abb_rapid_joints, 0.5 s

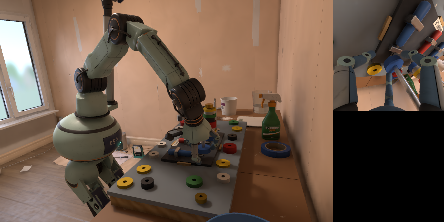R joints 24 47 77 32 63 -132, 528 -131 860, 0 46 -89, 0 89 46, 67, tips 0 -42 147, 36 21 147, -34 22 146. Torso joints 263. Base. Camera 713 -818 1196, -39 88 -25, 92 38 -8
MoveAbsJ [23.9,47.4,77.4,31.8,63.4,-132.5], vmax, fine, tool0;
g_MoveTo 67.0;
Set_thumb [0.0,-42.1,146.6];
Set_index [36.0,21.1,146.6];
Set_middle [-34.2,22.0,146.1];
Set_torso [263.2];
Set_base [0.0,0.0,0.0];

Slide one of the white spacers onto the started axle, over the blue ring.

MoveAbsJ [23.8,48.7,67.3,22.2,65.7,-124.6], vmax, fine, tool0;
g_MoveTo 58.5;
Set_thumb [0.0,-37.1,146.6];
Set_index [32.3,18.2,146.6];
Set_middle [-31.8,18.0,146.6];
Set_base [-0.2,-0.2,0.0];
